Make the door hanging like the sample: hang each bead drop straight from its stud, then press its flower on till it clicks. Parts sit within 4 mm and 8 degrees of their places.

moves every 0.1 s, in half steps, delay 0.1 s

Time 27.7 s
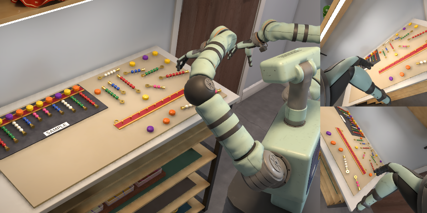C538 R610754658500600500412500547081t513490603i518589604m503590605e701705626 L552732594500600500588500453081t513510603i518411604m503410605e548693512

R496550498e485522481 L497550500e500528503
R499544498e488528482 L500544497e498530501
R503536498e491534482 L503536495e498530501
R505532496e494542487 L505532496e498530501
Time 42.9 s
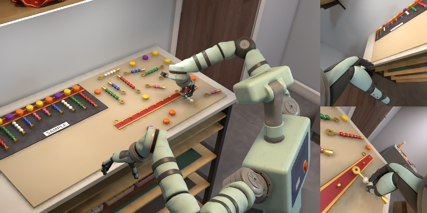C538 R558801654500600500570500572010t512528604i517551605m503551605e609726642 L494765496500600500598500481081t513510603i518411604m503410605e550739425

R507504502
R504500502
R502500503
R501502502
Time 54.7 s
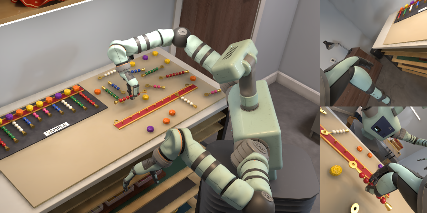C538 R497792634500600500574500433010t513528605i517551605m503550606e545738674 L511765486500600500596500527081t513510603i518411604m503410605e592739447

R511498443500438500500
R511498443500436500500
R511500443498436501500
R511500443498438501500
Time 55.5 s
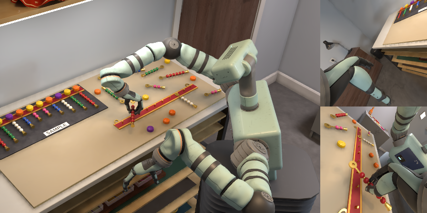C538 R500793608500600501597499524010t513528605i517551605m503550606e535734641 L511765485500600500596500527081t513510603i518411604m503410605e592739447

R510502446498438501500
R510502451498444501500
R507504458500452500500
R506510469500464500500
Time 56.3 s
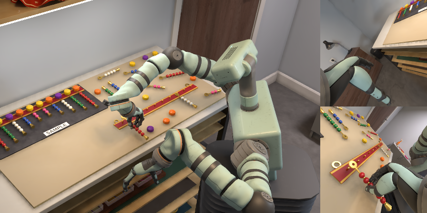C538 R502797593500600500570500572010t513528605i517551605m503550606e536733624 L511765486500600500596500527081t513510603i518411604m503410605e592739447

hold
hold
Rt500517494
R502498506
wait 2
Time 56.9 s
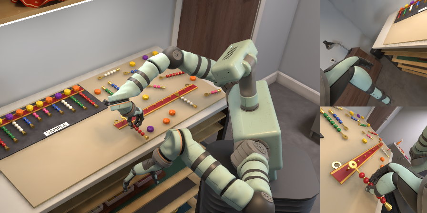C538 R502797594500600500570500571010t513528605i517551605m503550606e536733625 L511765485500600500596500527081t513510603i518411604m503410605e592739447

hold
R503512500500496500500
R501526502500492500500
R504522505500494500500
R505510503
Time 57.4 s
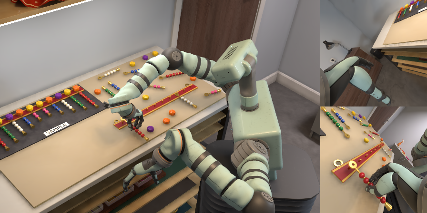C538 R502801594500600501568500574010t513528605i517551605m503550606e535735625 L511765485500600500596500527081t513510603i518411604m503410605e592739447

R505502503
R505500506
R504502505
hold
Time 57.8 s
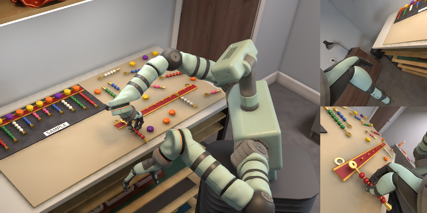C538 R502802594500600500567500574010t513528605i517551605m503550606e535735625 L511765485500600500596500527081t513510603i518411604m503410605e592739447

R501502502
R503504500
R503504500
R504504502
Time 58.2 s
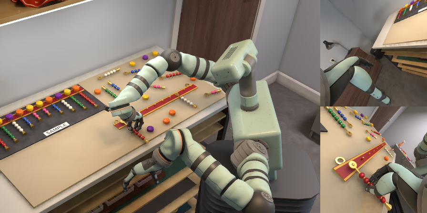C538 R502804594500600500567500574010t513528605i517551605m503550606e534736625 L511765485500600500596500527081t513510603i518411604m503410605e592739447

hold
hold
hold
R502498503t500508497i500495498m500496498
Rt501500500i500499500m500499500
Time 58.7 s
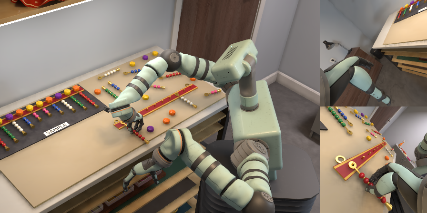C538 R502804594500600500567500574010t513528605i517551605m503550606e534736625 L511765485500600500596500527081t513510603i518411604m503410605e592739447

Rt500499500i500501500m500501500
Rt500499500i500502500m500502500
Rt500499500i500503500m500503500
R503492500t500498500i500503500m500503500
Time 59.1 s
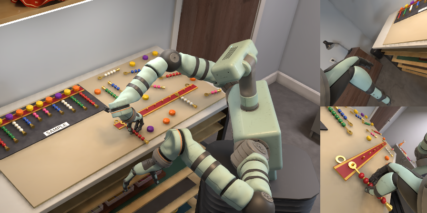C538 R502805594500600500567500574015t513525605i517552605m503552606e534737625 L511765485500600500596500527081t513510603i518411604m503410605e592739447

R504474502500498500500t500493499i500508500m500509499
R508456507500496500500t500488499i500514500m500514499
R527448517500486500500t500486500i500514501m500514500
R547446529500474500500t500490500i500509500
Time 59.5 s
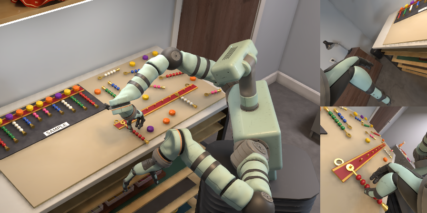C538 R503798595500600500565500576034t513517604i517563605m503563605e537730628 L511765485500600500596500527081t513510603i518411604m503410605e592739447

R567456542499462498500
R580472552499454498500
R585490555500450500500
R585502555502450499500
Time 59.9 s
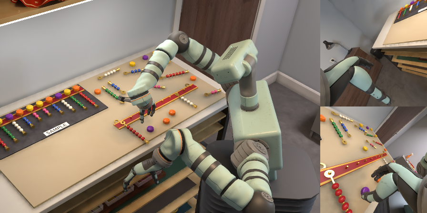C538 R518791604499600500539501592047t513510604i517569605m503569606e544718643 L511765486500600500596500527081t513510603i518411604m503410605e592739447

R577510548500456497500
R567516542500462497500
R548520531502472499500
R531520519502482499500
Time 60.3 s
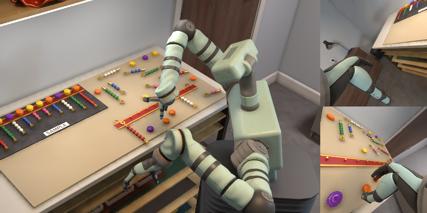C538 R534794614499600500508500600047t513509604i517569605m503569606e547716652 L511765485500600500596500527081t513510603i518411604m503410605e592739447

R516512510
R507502505499498498500
hold
hold
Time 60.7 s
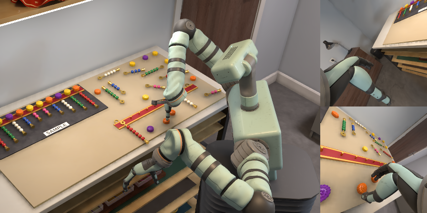C538 R536796615500600500502500600047t513509604i517569605m503569606e547716654 L511765485500600500596500527081t513510603i518411604m503410605e592739447

R498518497t500504500i500497500m501496499
R495538494t500506500i500495500m501494499
R496538495i500495500
R500528500t500504500i500495500m500495500
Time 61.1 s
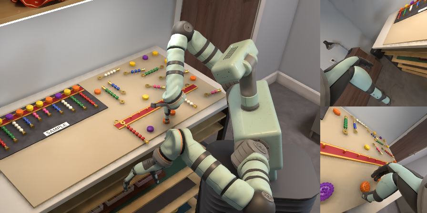C538 R535802614500600500502500600040t513513604i517566605m504565605e544721651 L511765485500600500596500527081t513510603i518411604m503410605e592739447

Rt500504500i500495500m500496500
R502502503i500495500m500496500
Rt500504500i500496500m500496500
Rt500504500i500496500m500496500
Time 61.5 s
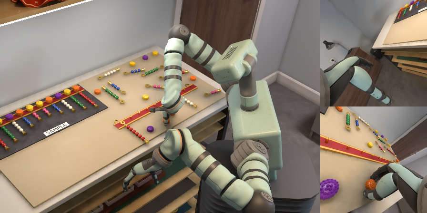C538 R535805614500600500502500600030t513517604i517560605m504560605e543722651 L511765486500600500596500527081t513510603i518411604m503410605e592739447

Rt500504500i500496500m500496500
Rt500504500i500496500m500496500
Rt500499500i500496500m500501500
Rt500503500i500499500m500499500
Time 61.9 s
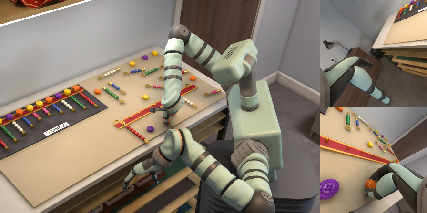C538 R535805614500600500502500600024t513520605i517556605m504557605e543722651 L511765485500600500596500527081t513510603i518411604m503410605e592739447

Rt500507498i500497499m500498499
Rt500509498
Rt500507498
Ri500496499
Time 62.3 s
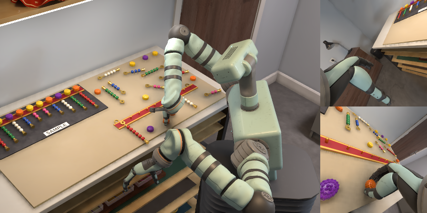C538 R535805614500600500502500600023t513521604i517556605m504557605e543722651 L511765485500600500596500527081t513510603i518411604m503410605e592739447

R501484502m500497499
R498460501
R480448498500498500500
R450452492500494500500
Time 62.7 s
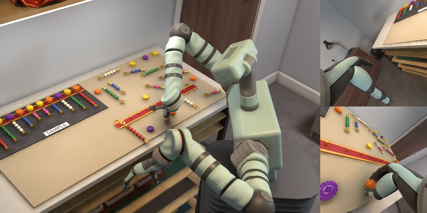C538 R534799614500600500502500600023t513521604i518556605m504557605e546718652 L511765485500600500596500527081t513510603i518411604m503410605e592739447

R423464487501490502500
R405478487501488502500t501507499
R395490484500488500500t501508499i500495499
R395498484498486501500t501509498i500494498m500496499
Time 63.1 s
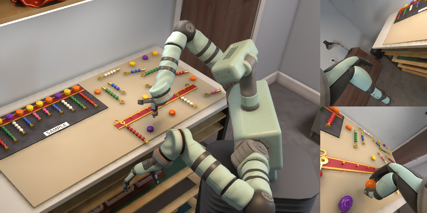C538 R516793611501600500495500600023t513521604i518556605m504557605e545716645 L511765485500600500596500527081t513510603i518411604m503410605e592739447

R402502486500486503500
R413504488500488503500t500510498i500493498m500495499
R432510488500490503500
R451516493
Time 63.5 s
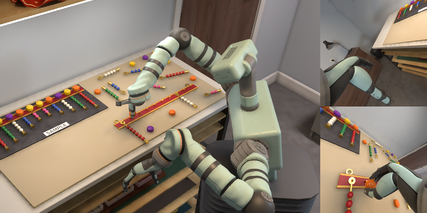C538 R495794608501600500486500599022t513521604i518555605m503556605e541722637 L511765485500600500596500527081t513510603i518411604m503410605e592739447

R472514497500496503500
hold
Rt501509498i499495499m500497499
Rt501508499i499497500
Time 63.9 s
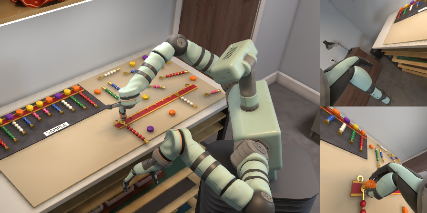C538 R489796607500600500484500599022t513521604i518555605m503556605e539724635 L511765485500600500596500527081t513510603i518411604m503410605e592739447

hold
R501504502i500496499
R499516498
R499518498
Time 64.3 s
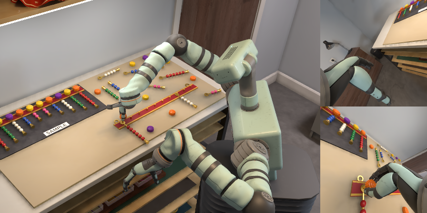C538 R489798606500600500483500599023t514521605i518556605m503556605e539725635 L511765485500600500596500527081t513510603i518411604m503410605e592739447

R500510503
R501504504
R507500505
R505502503
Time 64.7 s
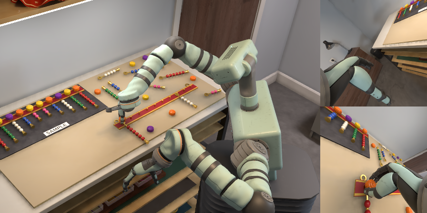C538 R489800606500600500483500599023t514521605i518556605m503556605e538726635 L511765485500600500596500527081t513510603i518411604m503410605e592739447

R501502502
R500502500
hold
Rt499508498
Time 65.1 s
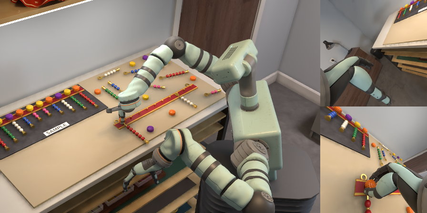C538 R489801606500600500483500599023t514521605i518556605m503556605e538727634 L511765485500600500596500527081t513510603i518411604m503410605e592739447

R504496502
hold
R502500503t500504499i500498499m500498499
R501504502t501500500i500500501m500499500
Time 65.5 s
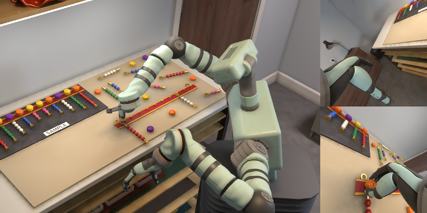C538 R489801606500600500483500599023t513521605i518556605m503556605e538727635 L511765485500600500596500527081t513510603i518411604m503410605e592739447

R501504502t501499500i500501500m500501500
Rt500499500i500502500m500502500
R504496502t500498500i500502500m500503500
R504494502t500497500i500503500m500503500
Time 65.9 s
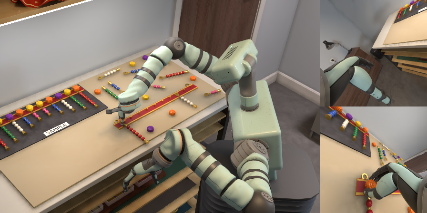C538 R489802606500600500483500599026t513519605i518557605m503558605e538727635 L511765485500600500596500527081t513510603i518411604m503410605e592739447

R503484500t500494500i500507500m500506500
R503470500
R504468489t499497500
R508478468
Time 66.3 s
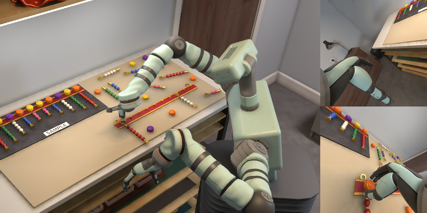C538 R489798606500600500484500599037t513514605i518564605m503564605e539725634 L511765485500600500596500527081t513510603i518411604m503410605e592739447

R509494467
R505508483
R502514499
R501514504
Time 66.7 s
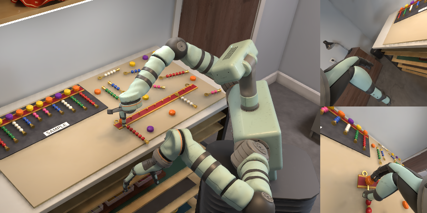C538 R490798600500600500483500599038t513513605i518565605m503564605e539726630 L511765485500600500596500527081t513510603i518411604m503410605e592739447

R502518503
R502524503m500502501
R502526503
hold
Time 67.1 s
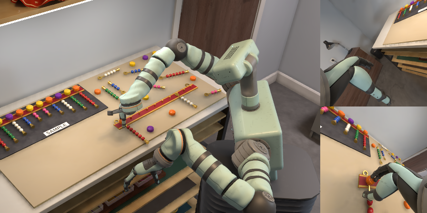C538 R490799600499600501483498599038t513513605i518564605m503563604e538726629 L512765485500600500596500527081t513510603i518411604m503410605e592739448

Rt500501500i499501501m500503502
hold
R501512504
R501494504i499502501m500504502
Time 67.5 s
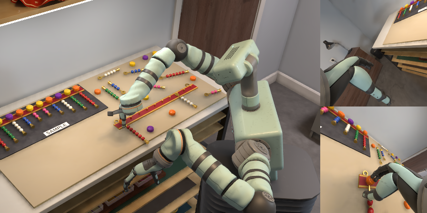C538 R490799600499600502483498599037t513514605i518564605m503563604e538726629 L512766485500600500596500527081t513510603i518411604m503410605e592739448

R500484516i499502501m500504502
R497484538
R500496538i501500500m500499500
R503512520i501499500m500498499
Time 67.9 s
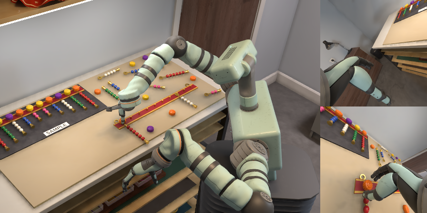C538 R489797605500600500483500599040t513514605i517566606m503567606e539724633 L511765486500600500596500527081t513510603i518411604m503410605e592739447

R502520506
R500520500
R500514500
R502506503
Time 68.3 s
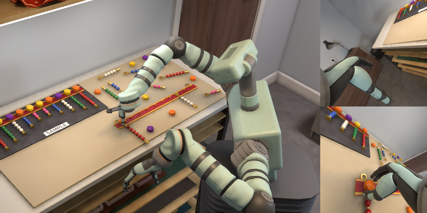C538 R489801606500600500483500599038t513514605i518565606m503565605e538726634 L511765485500600500596500527081t513510603i518411604m503410605e592739447

hold
hold
hold
Rt500505500i500494500m500495500
hold
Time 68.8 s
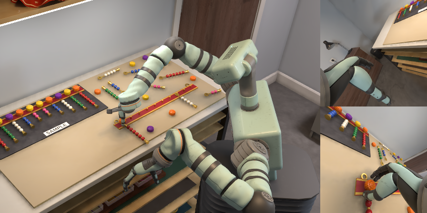C538 R489802606500600500483500599038t513514605i518565606m503565605e538727634 L511765485500600500596500527081t513510603i518411604m503410605e592739447

Rt500505500i500494500m500495500
Rt500505500i500493500m500495500
Rt500505500i500493500m500495500
Rt500500499i500493500m500495500
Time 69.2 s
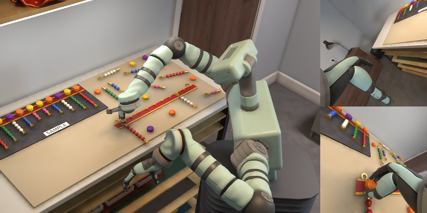C538 R489802606500600500483500599025t513519605i518557606m503558605e538727634 L511765485500600500596500527081t513510603i518411604m503410605e592739447

Rt500502499i500497499m500499500
Rt500507498i499495498m500499499
Rt501512498i499493498m500498499
Rt501514497i499491497m500497498
R501496502m500497499
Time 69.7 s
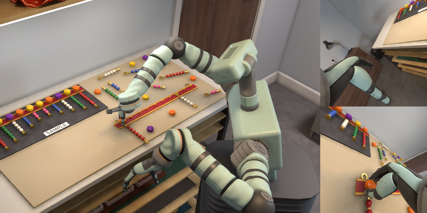C538 R489802606500600500483500599023t513520604i518555606m503556605e538727634 L511765485500600500596500527081t513510603i518411604m503410605e592739447

R502494503
R504492502
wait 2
R502494503t500506499i500495499m500498499
R502496503t500499500i500499500m500499500
Ri500501500m500501500
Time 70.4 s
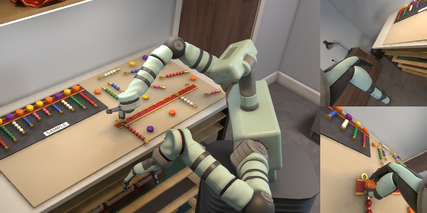C538 R489802606500600500483500599025t513519605i518556606m503557605e538727634 L511765485500600500596500527081t513510603i518411604m503410605e592739447

Rt500499500i500502500m500502500
Rt500499500i500502500m500503500
R503492500t500498500i500503500m500503500
R506480501t500492500i500510500m500508500
R510468500500502500500t500491500i500512500m500510500
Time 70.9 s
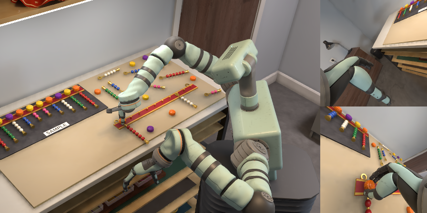C538 R489800606500600500483500599032t513516605i518560606m503561605e538726634 L511765485500600500596500527081t513510603i518411604m503410605e592739447

R530460496500506500500t500493500i500509499
R554460490500510500500t500497500
R578472486500514500500
R592486483500516500500
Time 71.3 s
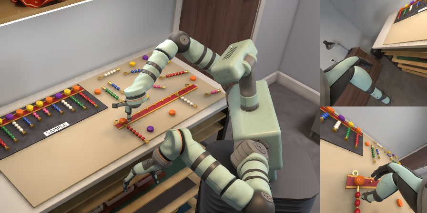C538 R500793604499600500490500600047t513509605i518569605m503569605e543719635 L511765485500600500596500527081t513510603i518411604m503410605e592739447

R590500484499516498500
R578510486499514498500
R558516489500512497500
R538518493500508497500
